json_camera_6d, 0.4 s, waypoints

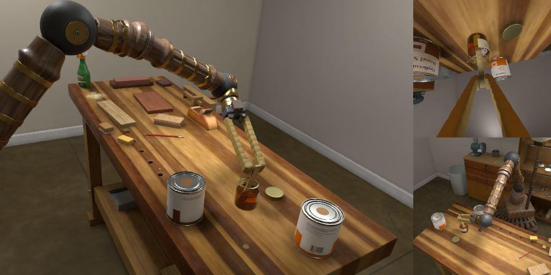R 143 86 1049, 26 83 -50, 94 -9 34, 16. Camera 690, 8 -89 -44
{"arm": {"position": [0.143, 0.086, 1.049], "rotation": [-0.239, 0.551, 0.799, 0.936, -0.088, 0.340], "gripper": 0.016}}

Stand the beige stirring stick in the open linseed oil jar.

{"arm": {"position": [0.143, 0.086, 1.048], "rotation": [-0.238, 0.551, 0.799, 0.936, -0.088, 0.340], "gripper": 0.045}}
